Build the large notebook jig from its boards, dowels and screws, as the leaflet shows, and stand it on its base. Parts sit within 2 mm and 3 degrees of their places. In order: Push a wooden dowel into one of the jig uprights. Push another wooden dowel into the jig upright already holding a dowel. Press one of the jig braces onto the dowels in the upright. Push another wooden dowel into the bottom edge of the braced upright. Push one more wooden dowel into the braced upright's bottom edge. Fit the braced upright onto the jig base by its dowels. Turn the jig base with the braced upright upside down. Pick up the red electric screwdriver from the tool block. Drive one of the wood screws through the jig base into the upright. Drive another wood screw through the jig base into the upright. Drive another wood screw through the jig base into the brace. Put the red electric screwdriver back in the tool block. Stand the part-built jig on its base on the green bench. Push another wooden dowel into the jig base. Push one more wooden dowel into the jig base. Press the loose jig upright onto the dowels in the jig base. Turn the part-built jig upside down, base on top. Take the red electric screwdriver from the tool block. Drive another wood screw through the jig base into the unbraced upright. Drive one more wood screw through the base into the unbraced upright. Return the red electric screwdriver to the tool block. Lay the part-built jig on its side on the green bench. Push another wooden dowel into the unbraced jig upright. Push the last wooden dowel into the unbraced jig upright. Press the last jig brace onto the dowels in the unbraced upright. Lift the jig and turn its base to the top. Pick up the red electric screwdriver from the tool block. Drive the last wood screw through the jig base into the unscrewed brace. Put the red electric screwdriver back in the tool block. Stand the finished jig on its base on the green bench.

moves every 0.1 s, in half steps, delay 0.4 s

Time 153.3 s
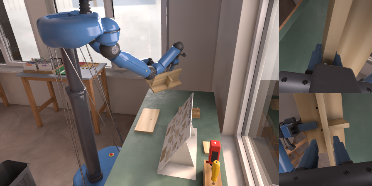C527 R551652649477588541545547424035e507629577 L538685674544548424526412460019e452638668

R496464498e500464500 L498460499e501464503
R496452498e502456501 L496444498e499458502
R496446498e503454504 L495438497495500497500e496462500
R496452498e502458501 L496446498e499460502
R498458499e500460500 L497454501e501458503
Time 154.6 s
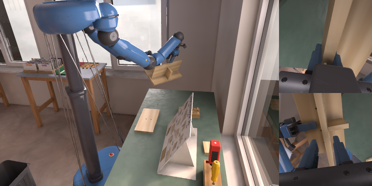C527 R550634649477588541545547424035e507612577 L537667674545547424525412461019e452620668

R509496487498506499540 L501496494502504501500
R523498472496516498540 L507500486511508505500
R543500450493526496540 L515504476524516510500
R561502430490536493540 L521506468533522515500
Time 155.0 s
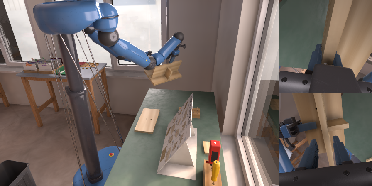C527 R551634649477588541545547424035e507612577 L538667674545547424525412461019e452620668

R570502412490542493500 L522506462541526516500
R570502403490544493500 L518508460546530515500
R563504398490542493500 L512502463548532511500
R556504394489538495500 L503496468549532509500
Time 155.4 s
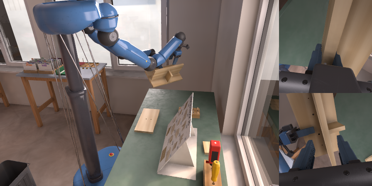C527 R560635639488591540530541414065e508614573 L541669670531565430527424441019e458617665

R549506390489536495500 L497492471549532505500
R546506389489536495500 L493490474548532502500
R542508387489534495500 L494486477549530500500
R540506386489532495500 L495484479551530497500
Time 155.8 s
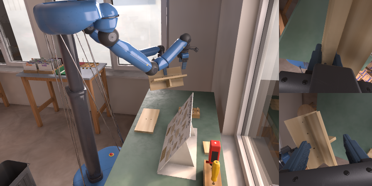C527 R575636617504594534503534406076e510617563 L544672662507591459516458411019e466615654

R537506384491532495500 L499482484553528493500
R532506384491532495500 L503482486554526491500
R528506384491532495500 L510482489556524488500
R524506382493532496500 L516484490556524483500
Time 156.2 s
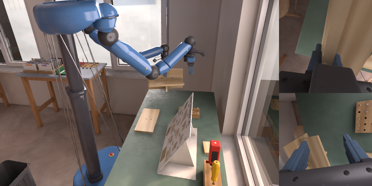C527 R586638592515596524479527406076e511621553 L543670657501600499492499400019e465621641

R522506381492532498500 L523484489555522481500
R519504379492532498500 L527486487555520481500
R514500379491532500500 L532488485554522478500
R510500379491534500500 L534492481553524475500
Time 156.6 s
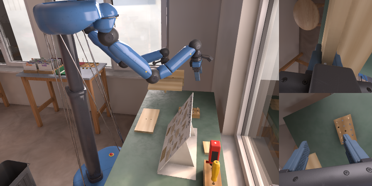C527 R593640566523596514457523413076e511623544 L546668655513590541476543413019e459627629

R505498379491534500500 L534498477550528472500
R498498380491536500500 L532502472549532471500
R492496379492536503500 L528508463545534469500
R488496379492536503500 L525514455539538468500
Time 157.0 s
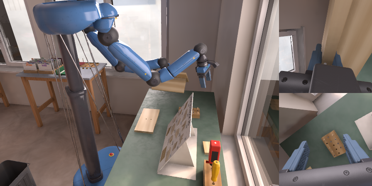C527 R597641539525597502436518425076e512623535 L553666651536562570474579444019e453631621

R485494380492538503500 L518520451533542470500
R480496380494538504500 L512526450528540472500
R476496380494536504500 L507528461520532479500
R473498381493534505500 L503524472512522486500
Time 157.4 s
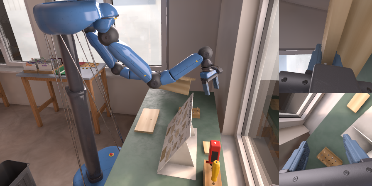C527 R596640512522597489418513445076e513622525 L561668644566525571486597480019e446634618

R470500383493534505500 L499520488506510492500
R469502385494532504500 L497516496503504495500
R467504384494530504500 L497508501
R464506385494530504500 L497502501
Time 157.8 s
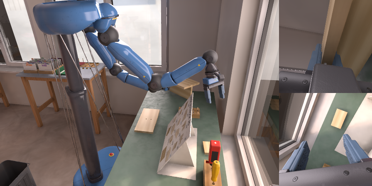C527 R592640485514597479405508470076e514619515 L563675634584503554499600497019e445635618

R466508386494528504500
R465512388494526504500 L496500503499500497500
R465512388494524504500
R463512391494524504500
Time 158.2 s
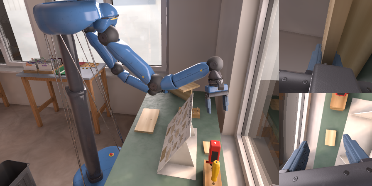C527 R585642459506596473400504493076e514616505 L564678634585501552499600499019e448633618

R464512399495522502500
R465512410495518502500
R475508435496514503500
R486504461497508501500
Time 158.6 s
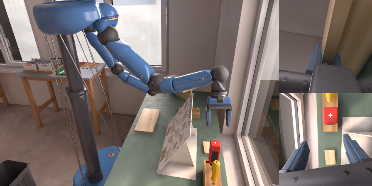C527 R578645434497595469401501513076e514610493 L563678634585501552499600499019e448633618

R493500483
hold
hold
hold
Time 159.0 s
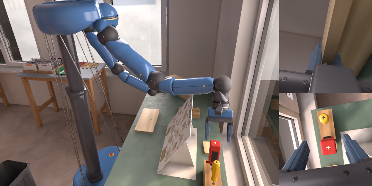C527 R572647419492594467403500524076e514604486 L563678634586501552500600499019e448633618

hold
hold
R499498502
hold
hold
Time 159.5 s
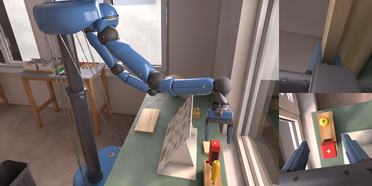C527 R572647418492594467403500524076e514604486 L563678634585501552500600499019e448633618

R498504504500502500500
R498510504
R498520504
R498526504501500498500
R498530504
R496528503
R499528502
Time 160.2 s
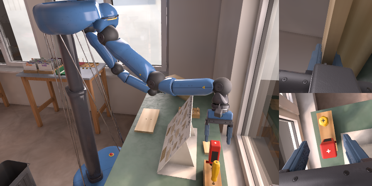C527 R572649418492594467403500525076e513605486 L563678634585501552500600499019e448633618

R500526500
R500526500498500499500
R499526502
R499526502
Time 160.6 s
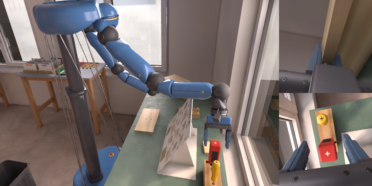C527 R571656419492594467403500525076e512606486 L563678634585501552500600499019e448633618

R499526502
R499526502
R500528500
R498526499
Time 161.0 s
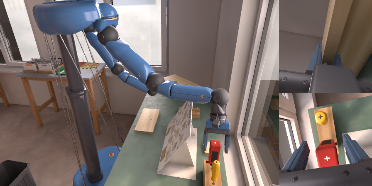C527 R572662419492594467403501525076e512607487 L563678634585501552500600499019e448633618

R497524501
R499518502
R500510500
R500504500
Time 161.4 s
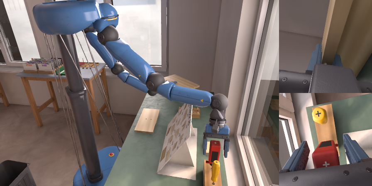C527 R572669419492594467403501525076e512606487 L563678634585501552500600499019e448633618

hold
hold
R499498502500500500460
R499498502500500500460
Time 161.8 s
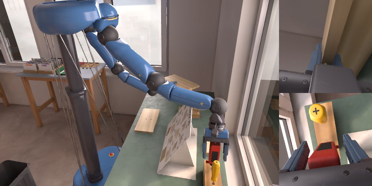C527 R572673419492594467403501525076e513605486 L563678634585501552500600499019e448633618

R499498502500500500460
R500498500500500500460
R500498500500500500460
R497498501500500500460
R497498501500500500490
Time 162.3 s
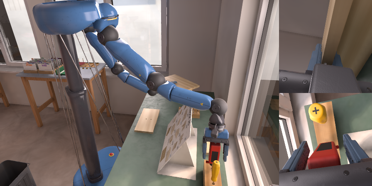C527 R572673419492594467403501525064e513605486 L563678634585501552500600499019e448633618

R499498502500500500490
R499498502500500500490
hold
hold
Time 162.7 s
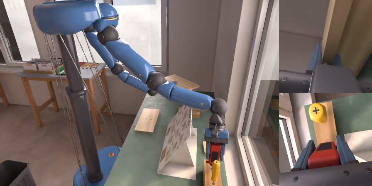C527 R572673419492594467403501525046e513605486 L563678634585501552500600499019e448633618

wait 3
R500488500
R500476500
R500454500
R499436502
R499428506
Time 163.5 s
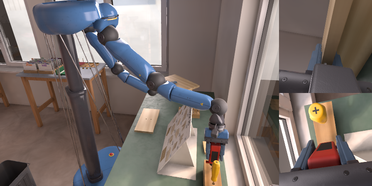C527 R572672419492594467403501525046e513605486 L563678634585501552500600499019e448633618

R502430514500498500500
R506444537500490500500
R511460562500482500500
R515478589500474500500
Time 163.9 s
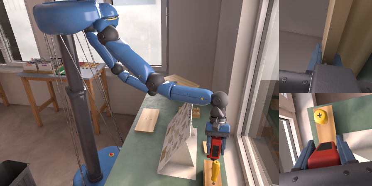C527 R572660419492594467403501524046e512607487 L563678634585501552500600499019e448633618

R520490607500468500500
R522496615500466500500
R523496617500466500500
R523496617501466503500
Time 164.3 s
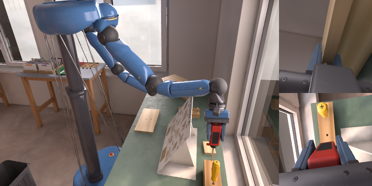C527 R574652432497594466401501512046e510614494 L563678634585501552500600499019e448633618

R521498616501466503500
R521498616500466500500
R521498616500466500500
R521496616500466500500
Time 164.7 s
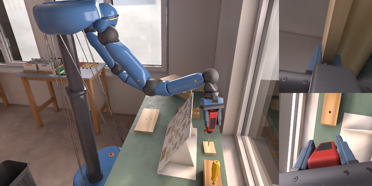C527 R579651458505594466401500485046e507623508 L563678634585501552500600499019e448633618

R521496616500466500500
R521496616502466501500
R523496617503466499500
R521496618501466498500
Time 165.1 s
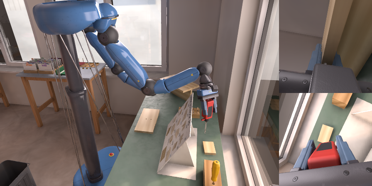C527 R584651483514594468408500460046e504628519 L563678634585501552500600499019e448633618

R521496618500466500500
R521496618502464501500
R521496616502466501500
R521496618500466500500
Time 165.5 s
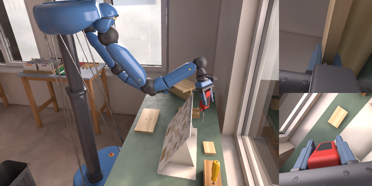C527 R588651510522594473422500437046e503630529 L563678634585501552500600499019e448633618

R519496617500466500500
R519496613500466500500
R518500606500468500500
R514508583503476499500
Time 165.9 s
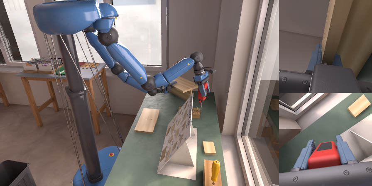C527 R593651536528594480441500419046e505629538 L563678634585501552500600499019e448633618

R508514558503484499500
R504516531500490500500
R501512512500496500500
R497504501
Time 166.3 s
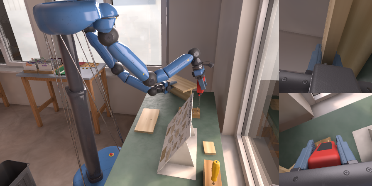C527 R597652559532594487462500408046e507626547 L563678634585501552500600499019e448633618

hold
hold
hold
R500504500
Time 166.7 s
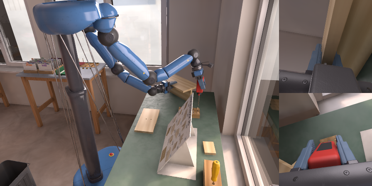C527 R598655563532594488466500406046e506626548 L563678634585501552500600499019e448633618

R499512502
R497520501
R496526500
R497526501
R497522501
